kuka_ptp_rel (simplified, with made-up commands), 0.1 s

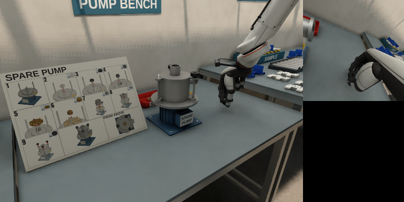R joints 7 19 137 -106 30 130, 511 -139 53, -1 -1 -100, 62 -78 0, 22, tips 21 42 176, 34 86 178, 8 86 178, -14 59 81, -31 60 73. Torso joints 542. Base. Camera 215 708 426, 61 -68 -41, -75 -66 -1

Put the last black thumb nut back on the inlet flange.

PTP_REL {A1 0.88, A2 -3.73, A3 0.62, A4 4.59, A5 -2.12, A6 -7.20}
GRIP(7.6)
